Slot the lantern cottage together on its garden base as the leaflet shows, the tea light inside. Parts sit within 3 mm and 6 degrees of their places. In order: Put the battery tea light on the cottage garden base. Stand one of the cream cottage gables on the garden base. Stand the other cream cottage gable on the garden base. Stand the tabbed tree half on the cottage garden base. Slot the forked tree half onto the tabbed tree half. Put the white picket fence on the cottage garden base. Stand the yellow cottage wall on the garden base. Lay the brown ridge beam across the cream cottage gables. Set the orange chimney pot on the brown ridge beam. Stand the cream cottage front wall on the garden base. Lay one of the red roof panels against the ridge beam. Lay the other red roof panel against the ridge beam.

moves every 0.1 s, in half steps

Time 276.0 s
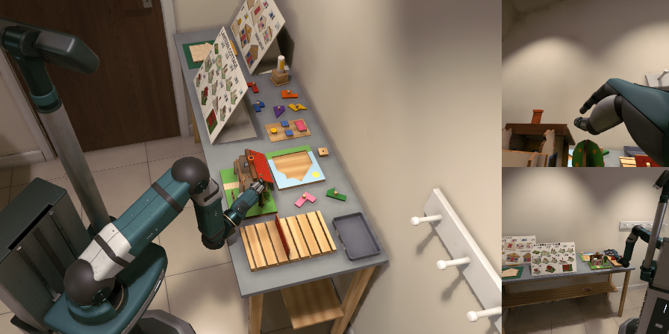C549 R506786477541522588559420493003t515534624i516560625m506544570e461711423

Ri499501501m500500505
hold
hold
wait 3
R492502501497498503500t500498500i500501499
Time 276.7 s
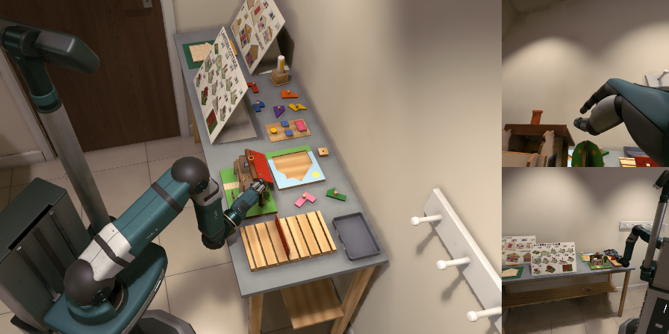C549 R506786477541523588559420493004t515533624i515561626m506544574e461711423

R482502503492498507500
R469502508486494514500i500501500
R458502512481492518500
R447504514476490522500
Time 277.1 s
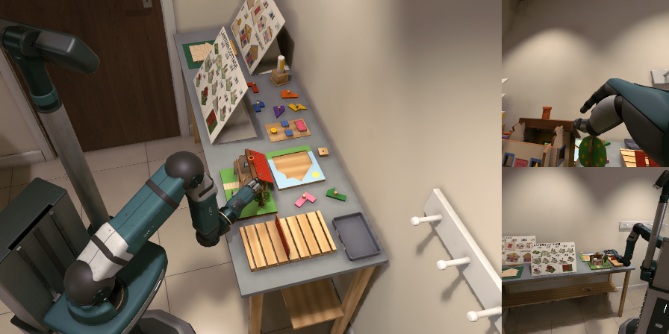C549 R500787479536534587566425502007t515531624i515562625m506544574e457704423

R443506513473490523500
R441506514471488524500
R442506516470488522500
R441506519470488522500
